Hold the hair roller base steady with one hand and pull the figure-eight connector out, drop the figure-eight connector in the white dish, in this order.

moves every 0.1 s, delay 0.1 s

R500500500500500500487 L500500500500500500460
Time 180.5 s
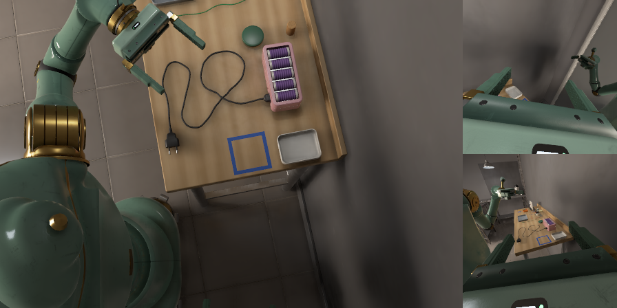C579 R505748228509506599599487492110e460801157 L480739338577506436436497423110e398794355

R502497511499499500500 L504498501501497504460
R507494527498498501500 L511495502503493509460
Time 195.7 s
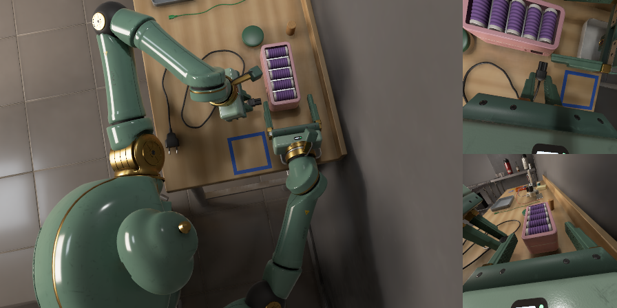C579 R536804341484521596599500517097e522812225 L513813341542591506514500401019e434779381

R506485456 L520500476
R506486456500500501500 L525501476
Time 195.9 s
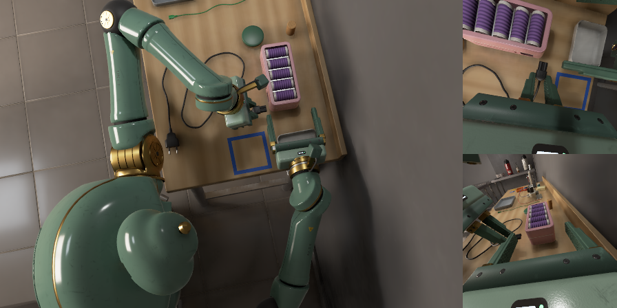C579 R538801332484521596599500516097e526812216 L517813336541591507515501401019e439775381

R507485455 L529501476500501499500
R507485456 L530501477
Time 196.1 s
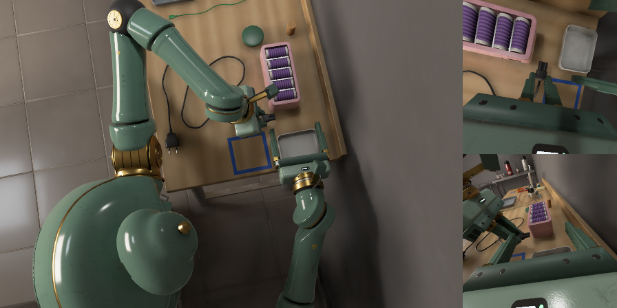C579 R539798322484521596599500516097e529812207 L523813331541591507515501401019e445767377

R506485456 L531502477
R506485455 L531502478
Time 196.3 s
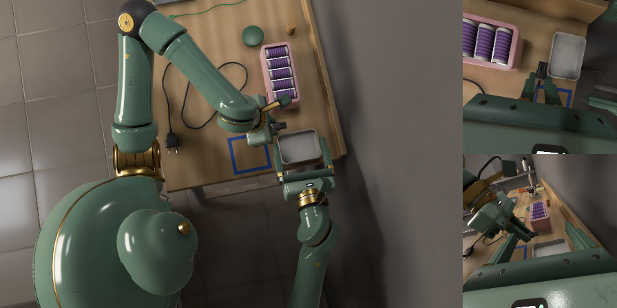C579 R541794310485521597599500516097e531811194 L531814325541591507514501401019e456756371

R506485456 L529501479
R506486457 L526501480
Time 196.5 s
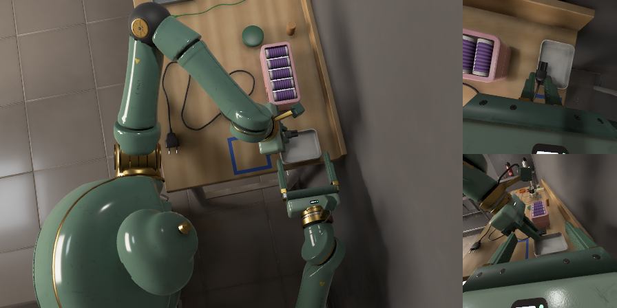C579 R543792300485521596599500516097e532811186 L538815320541591507514501401019e463752366

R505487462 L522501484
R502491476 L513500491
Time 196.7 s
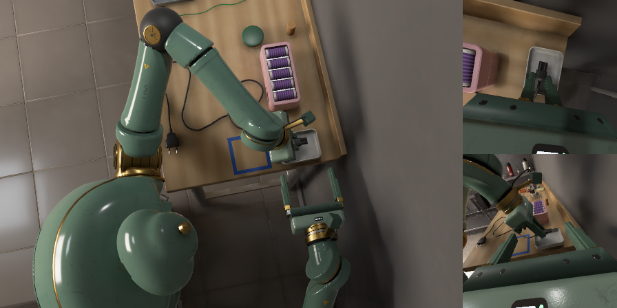C579 R544790294485521596599500516097e531811182 L541815317541591507514501401019e466751364

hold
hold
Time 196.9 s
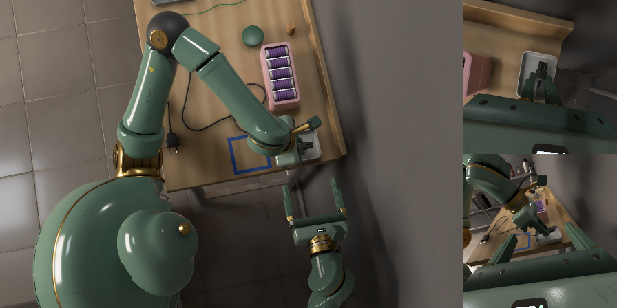C579 R544788290484521596599500516097e531810178 L544816316541591507514501401019e470750361

hold
R500499499
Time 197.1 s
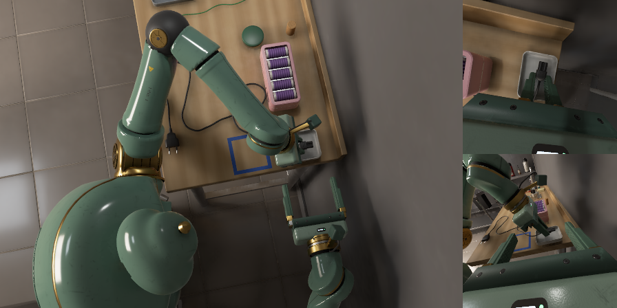C579 R544788290484521596599500516097e531810178 L544815316542591506514500401019e470750361

hold
L499503501
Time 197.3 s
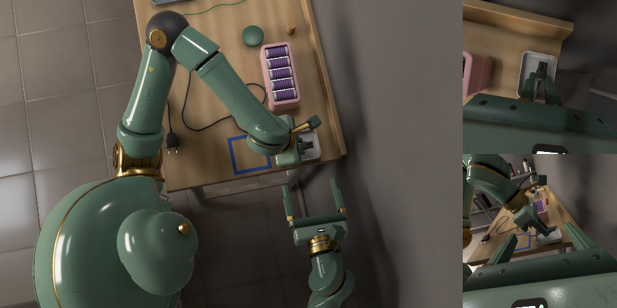C579 R544788290484521596599500516097e531810178 L544815316542591506514500401019e470750361

L498509502
L498512502
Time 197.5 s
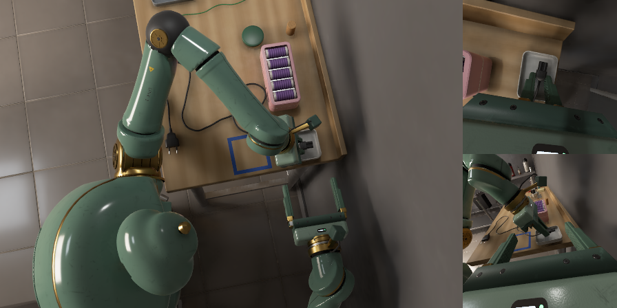C579 R544788290484521596599500517097e531810178 L544817316542591506514500401019e470750362

L499510501
L499506500500500500511
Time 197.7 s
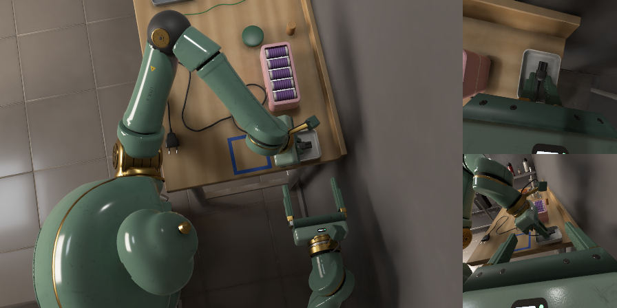C579 R544788290484521596599500517097e531810178 L543819317541591506514500401019e470751362

hold
hold
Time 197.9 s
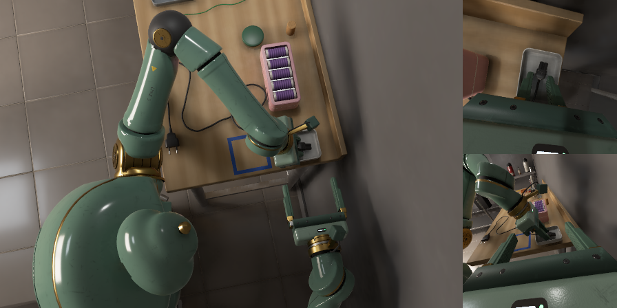C579 R544788290484521596599500517097e531810178 L543821317541591506514500401030e471751362

hold
L499493500500500499504
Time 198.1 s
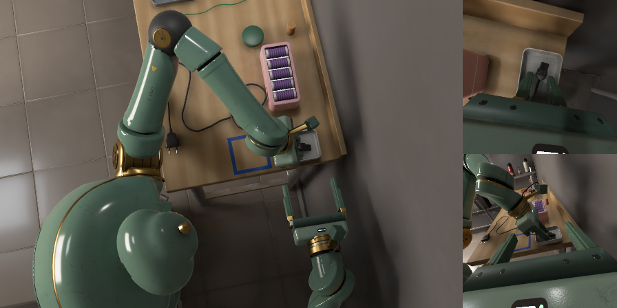C579 R544788290484521596599500517097e531810178 L543821317541591506514500401030e471751362

L499482500
L496471499
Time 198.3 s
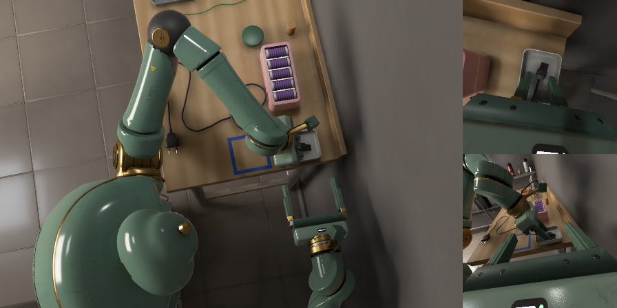C579 R544788290484521596599500517097e531810178 L543817317542590506514500401034e469751362

L492463498
L488460498500500501500
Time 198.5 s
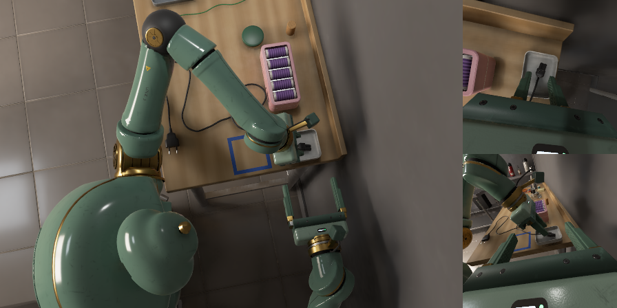C579 R544788290484521596599500517097e531810178 L542809316542590506514500401034e466748361

L485460498e483493499
L487469498
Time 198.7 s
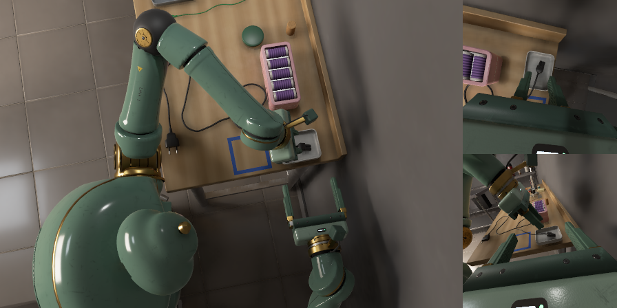C579 R544788290484521596599500517097e531810178 L540803316542591506514500401034e464747361

L493485499500500500500
hold
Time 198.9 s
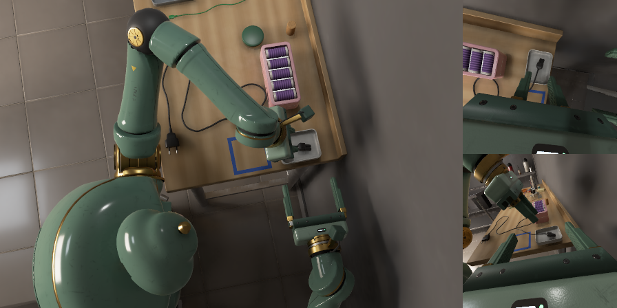C579 R544788290484521596599500517097e531810178 L537797316542591506514500401034e461746361

hold
hold
